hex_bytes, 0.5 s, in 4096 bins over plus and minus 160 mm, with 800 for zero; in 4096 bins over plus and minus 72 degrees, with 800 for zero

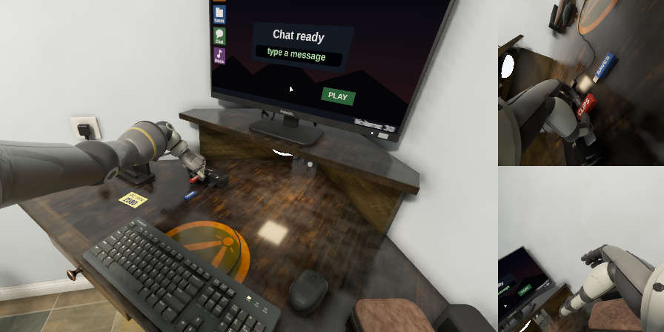R 139 166 0, 7 5 100, 97 -22 -6, 81, tips 13 -10 103, 18 89 104, 3 90 105, -11 90 102, -24 88 86. L -156 484 727, 20 93 31, -84 0 54, 7, tips 16 -25 91, 16 -51 92, 5 -38 53, -8 -35 47, -18 -35 43. Camera 1265, 3 50 86, 100 -6 0

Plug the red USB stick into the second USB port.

8008008008008008000008008008008008008008008008008008008008008008007907F882F800800800FFF800800800800800800800800800800800800800800800
